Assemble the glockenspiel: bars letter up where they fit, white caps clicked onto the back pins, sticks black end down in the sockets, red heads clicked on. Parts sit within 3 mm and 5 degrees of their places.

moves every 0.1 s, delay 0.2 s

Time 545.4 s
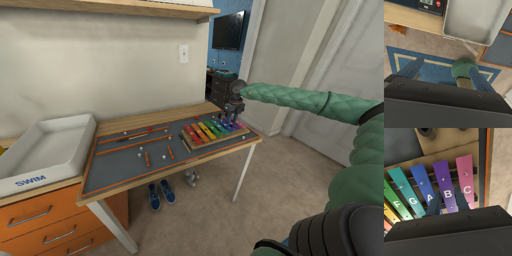C534 R558607419500600500592501540033e658553342 L334543302500600500591500541110e315518180 E476534

R495480497
R482481490
R467486483
R453492477
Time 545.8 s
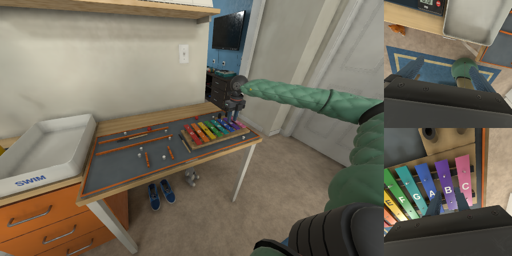C534 R557601419500600500592501540033e657552342 L334543302500600500591500541110e315518180 E476534

R445498473500500500492e474491528
R442501471e469490531
R441501470e465492533
R443502470e462493533
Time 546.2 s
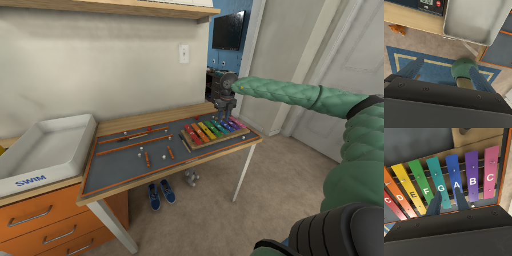C534 R539598410500600500592500540033e650550350 L334543302500600500591500541110e315518180 E476534

R443502471e460493533
R441501470e455492534
R441502471500499500500e451492534
R442502471
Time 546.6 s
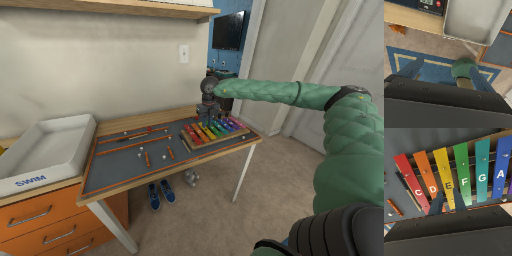C534 R515599398500600500592500540025e636546363 L334543302500600500591500541110e315518180 E476534

R443501471
R443501471e445494528
R442502470
R444502472
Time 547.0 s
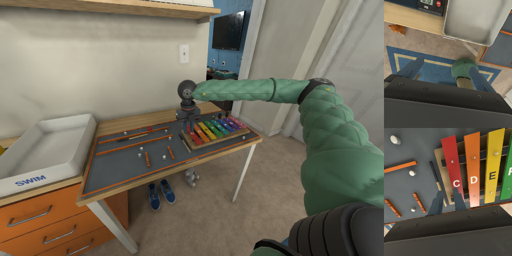C534 R491600386501600500591499541025e616543376 L334543302500600500591500541110e316518180 E476534

R443501472e437498522
R443502471e436497519
R444502471e435498515
R445503472e434499511
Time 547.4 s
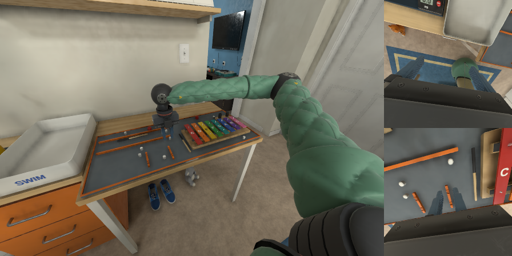C534 R466601374501600500591499541025e591540386 L334543302500600500591500541110e316518180 E476534

R451504475
R462508480
R476509487
R490505494
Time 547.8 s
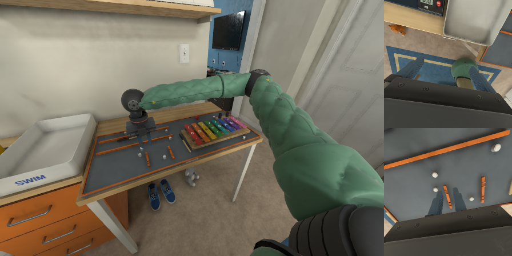C534 R443603362501600500591499541025e565538390 L334543302500600500591500541110e316518180 E476534

hold
hold
hold
hold
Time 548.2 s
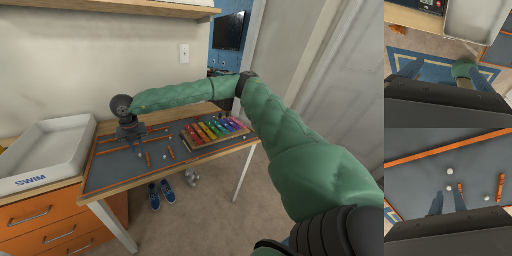C534 R436606359501600500591500541025e558540391 L335542302500600500591500541110e316517180 E476534

hold
R502499501
R503499501
hold
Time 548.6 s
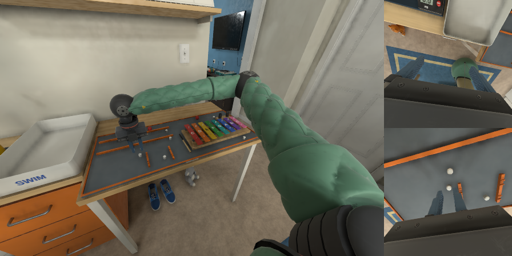C534 R436606359500600500591500541025e558540391 L334543302500600500591500541110e316517180 E476534

hold
hold
R501507499
R501515499
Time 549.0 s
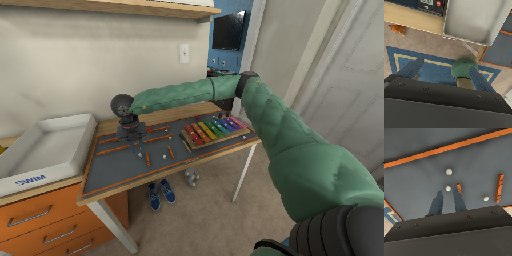C534 R437606359500600500591500541025e558540391 L334542302500600500591500541110e316517180 E476534

R501517499
R501513500
R501509499
R502507499
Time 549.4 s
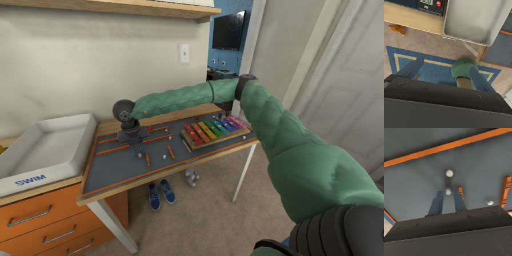C534 R437612359500600500591500541025e558543391 L334543302500600500591500541110e316517180 E476534

hold
R501500500
R501499500501500500475
hold
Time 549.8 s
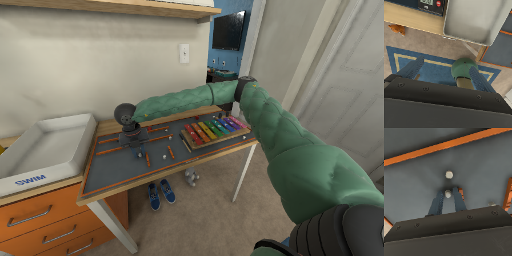C534 R437614359500600500591500541025e558545392 L334543302500600500591500541110e316517180 E476534

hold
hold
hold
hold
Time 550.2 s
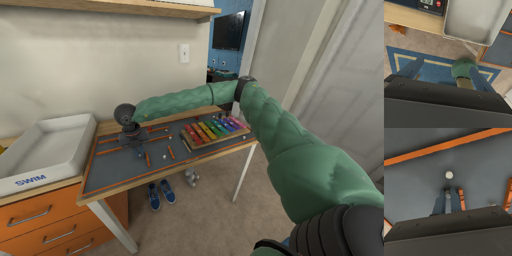C534 R437615359500600501591499541012e558545392 L334543302500600500591500541110e316517180 E476534

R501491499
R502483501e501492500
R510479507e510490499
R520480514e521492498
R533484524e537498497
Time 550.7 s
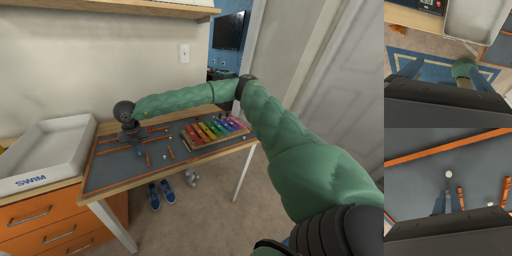C534 R437611359500600501591499541013e558544391 L335543302500600500591500541110e316518180 E476534

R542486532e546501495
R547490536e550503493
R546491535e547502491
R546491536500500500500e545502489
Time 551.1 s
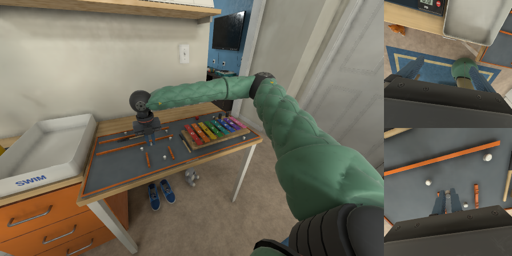C534 R451605371500600500591500541013e573541390 L335543302500600500591500541110e316518180 E476534

R547491536e545502487
R548490537
R547491536
R546492536
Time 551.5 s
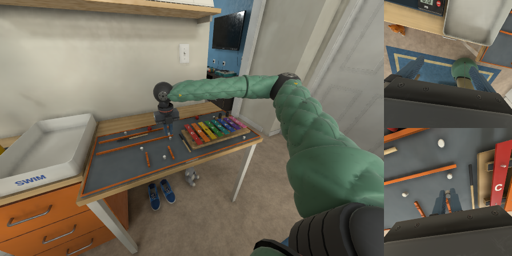C534 R470601386500600500591500541013e594540385 L334542302500600500591500541110e316518180 E476534

R542495532e531503487
R535500526
R525504518
R514504510
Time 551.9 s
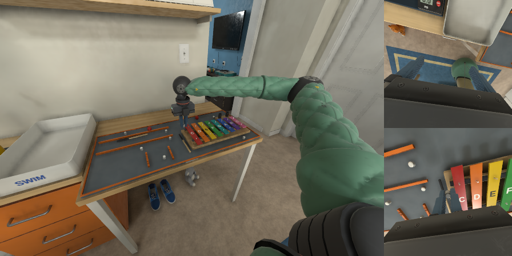C534 R488599400500600500591500541013e611543378 L334543302500600500591500541110e316518180 E476534

hold
hold
hold
hold
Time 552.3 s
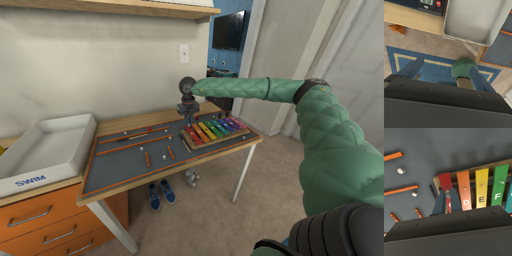C534 R493601404500600500591500541013e616544376 L334543302500600500591500541110e316518180 E476534

hold
R501501499
R501503499
R501504499
R501503500
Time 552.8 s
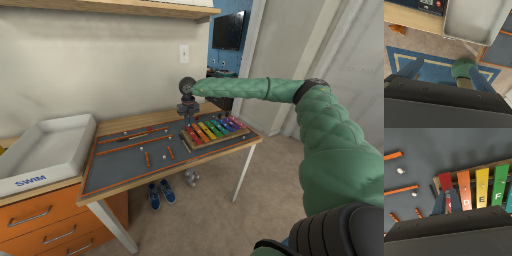C534 R493601404500600500591500541013e616544376 L334543302500600500591500541110e316518180 E476534

R501504500
R501504499
R501505499
R501505500
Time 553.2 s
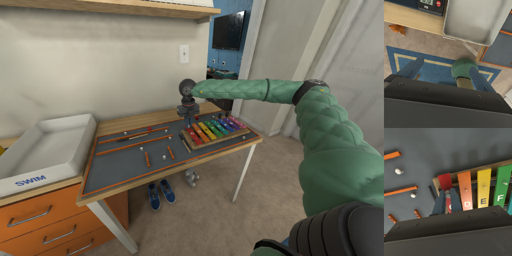C534 R493603404500600500591500541013e616545376 L334543302500600500591500541110e316518180 E476534

R501505500
R501505499
R501506499
R501505500
